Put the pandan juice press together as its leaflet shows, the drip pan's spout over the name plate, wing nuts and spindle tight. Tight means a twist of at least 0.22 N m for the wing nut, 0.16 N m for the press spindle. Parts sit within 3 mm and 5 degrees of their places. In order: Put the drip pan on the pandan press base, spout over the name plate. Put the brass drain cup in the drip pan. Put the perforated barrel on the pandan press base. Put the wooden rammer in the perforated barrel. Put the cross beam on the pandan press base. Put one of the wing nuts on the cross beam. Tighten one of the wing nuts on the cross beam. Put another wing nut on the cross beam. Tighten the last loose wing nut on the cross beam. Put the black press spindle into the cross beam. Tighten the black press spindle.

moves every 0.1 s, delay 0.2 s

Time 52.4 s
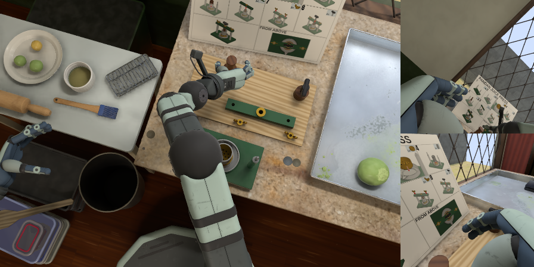C578 R523736351505570571600500493064t512501604i520577606m506578606r492534555e498656273 L421687283598495519519488402081t513510603i518411604m503411605r489410602e350662191

Rm499499499
Rt500498500i498504500m499487496
Rt500494500i495508500m498470485
Rt500490499i494510498m499464469
Rt500491499i494508498m501472462
hold
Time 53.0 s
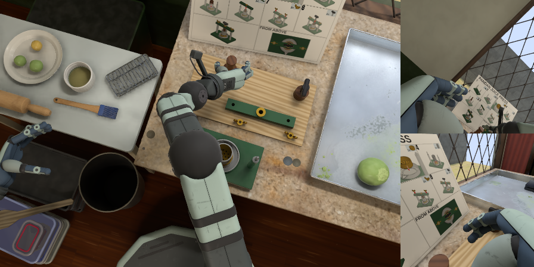C578 R523736351505570571600500493061t512497604i517584606m504557597r492534555e498656273 L421687283598495519519488402081t513510603i518411604m503411605r489410602e350662191

hold
Rm500499495
Rm500500498
R501500500t500503501i500497501
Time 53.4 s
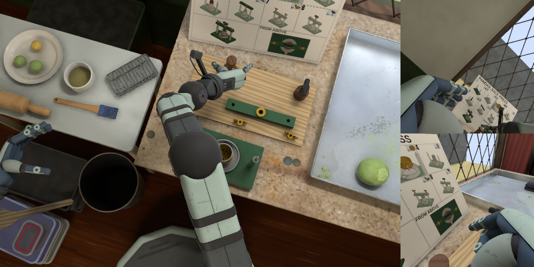C578 R523736351505570571600500493061t512490603i512589604m505537564r492534555e498656273 L421687283598495519519488402081t513510603i518411604m503411605r489410602e350662191

R501502501t500506501i500493502
R501505502t500509501i500490501
R502506503t500511501i500489501
R502507504t500511500i500490500
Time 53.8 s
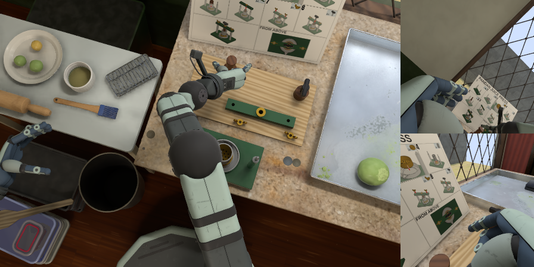C578 R523737352505570571600500493052t512495605i512583605m505537562r492534555e498658274 L421687283598495519519488402081t513510603i518411604m503411605r489410602e350662191

R501507504t500511500i500490500
R501506504t500501500i500498500
R501507503t501508500i501491500m500500499r500500499
R502507504t500501500i500499500m500499500r500501500
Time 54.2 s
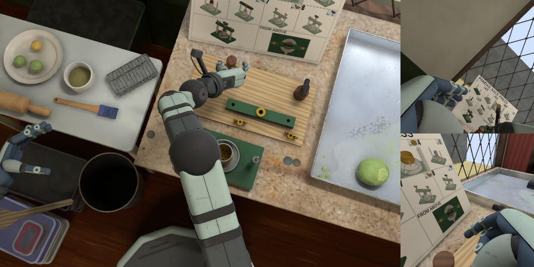C578 R523740354505570571600500493035t512507605i513571605m505537562r492534555e498661275 L421687283598495519519488402081t513510603i518411604m503411605r489410602e350662191

R502507504i500497500m500500501r500500501
R502506504i500499500m500500501r500500501
R501506503500499501500t500507499i500491499m500500499r500500499
R501507503t500499500i500500499m500500499r500500499
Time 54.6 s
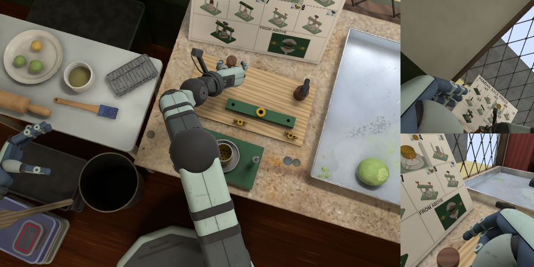C578 R523742356505570571600500493032t513508605i513569606m505536563r492534556e498664276 L421687283598495519519488402081t513510603i518411604m503411605r489410602e350662191

R501506503t500501500i500501500
R501505503i500505500m500500501r500500501
R501505503
R501504502
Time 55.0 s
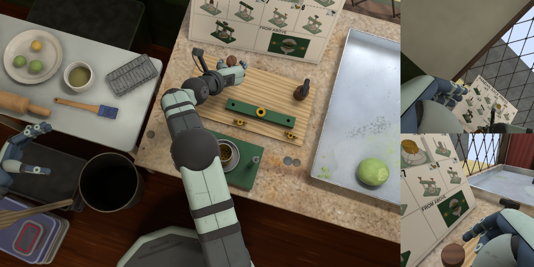C578 R524745358504571571600501494030t512510605i513567605m505536562r492534555e498668277 L421687283598495519519488402081t513510603i518411604m503411605r489410602e350662191

R501502501
R501501500
hold
hold
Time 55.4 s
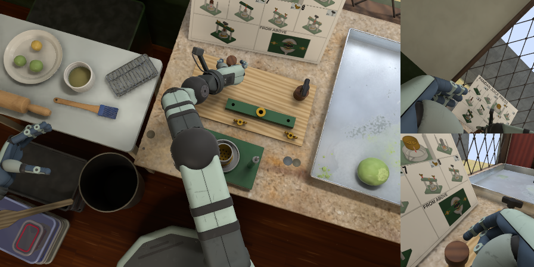C578 R524747359504571571600501494030t512510605i513568605m505536563r492534556e498669278 L421687283598495519519488402081t513510603i518411604m503411605r489410602e350662191

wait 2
Rt500502500i500498500
Rt500506500i500495500
hold
Rt500505500i500495500
Rt500505500i500496501
Rt500504500i500496500
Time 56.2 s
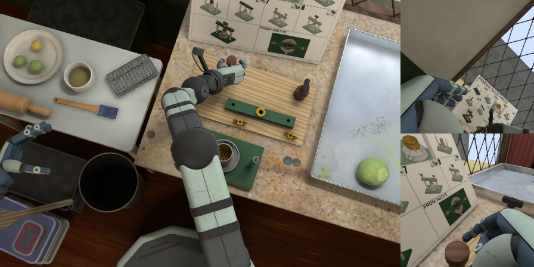C578 R524747359504571571600501494023t513515605i513564605m505536563r492534556e498669278 L421687283598495519519488402081t513510603i518411604m503411605r489410602e350662191

Rt500505500i500495500
Rt500505500i500494500
Rt500505500
Rt500503499i500497499
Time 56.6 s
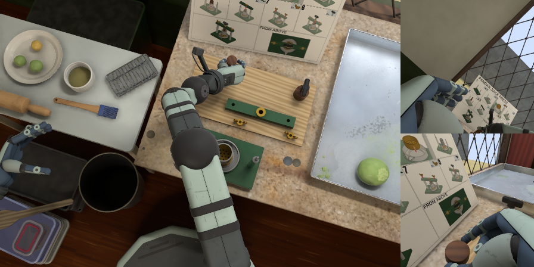C578 R524747359504571571600501494017t513519605i513560605m505536563r492534556e498669278 L421687283598495519519488402081t513510603i518411604m503411605r489410602e350662191

Rt501509498i501492498m500500498r500500498
Rt501514496i502487496m500500497
Rt501515496i502486496r500500497
Rt501515496i502485496m500500497
Rm500500497r500500498
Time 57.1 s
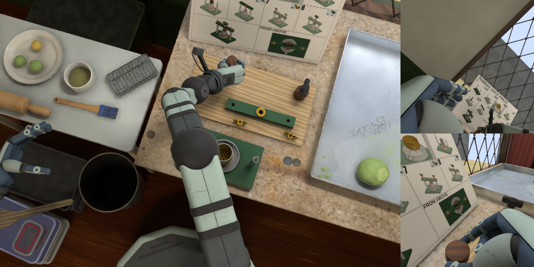C578 R524747359504571571600501494014t513520605i513558605m505536561r492534554e498669278 L421687283598495519519488402081t513510603i518411604m503411605r489410602e350662191

Rr500500498
Rm500500497r500500498
hold
Rm500500497r500500498
hold
R501498499
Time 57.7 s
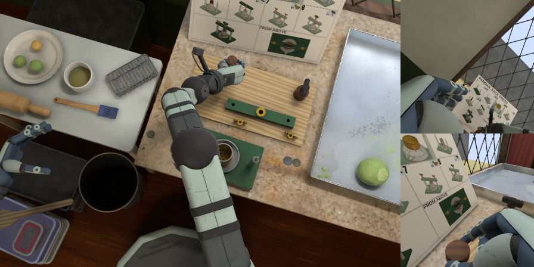C578 R524747359504571571600501494014t513521604i513558605m505537555r492534550e498670278 L421687283598495519519488402081t513510603i518411604m503411605r489410602e350662191

Rm500501498r500501498
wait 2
R501496495
R500491488500501500500t502515496r500501499
R499482477500502500500
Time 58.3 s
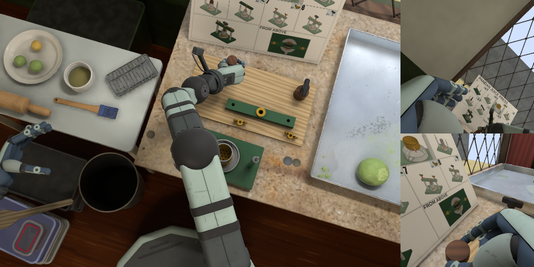C578 R524747359504571571600501494014t513521604i513558605m505538553r492535548e498669278 L421687283598495519519488402081t513510603i518411604m503411605r489410602e350662191

R498475467500504499500
R497471459500505499500
R496471455499505500500
R496473453500505500500
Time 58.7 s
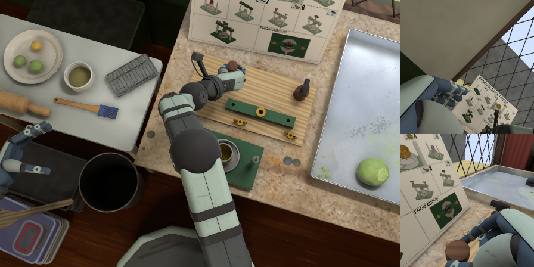C578 R523739348507571571599500490014t513521604i513558605m505538553r492536547e498656273 L421687283598495519519488402081t513510603i518411604m503411605r489410602e350662191

R496475451500506500500
R496478450500506499500
R495479450499506499500
R494482449499505500500
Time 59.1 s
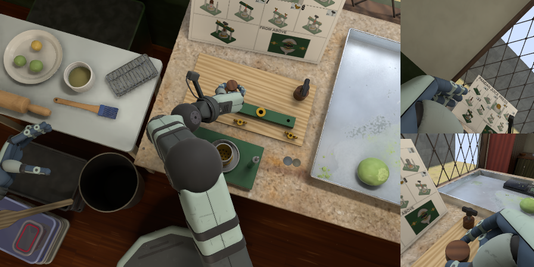C578 R521730331511571570599500484014t513521604i513558605m505538553r492536547e498645267 L421687283598495519519488402081t513510603i518411604m503411605r489410602e350662191

R494485448500506500500
R493489447500506500500
R492493448500506500500
R492498450500505500500
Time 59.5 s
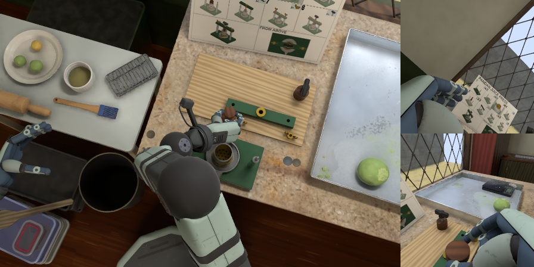C578 R518722310516571569597500477014t513521604i513558605m505538553r492536547e496635258 L421687283598495519519488402081t513510603i518411604m503411605r489410602e350662191

R493502455499505500500
R495504468499504500500
R497504480
R499503490
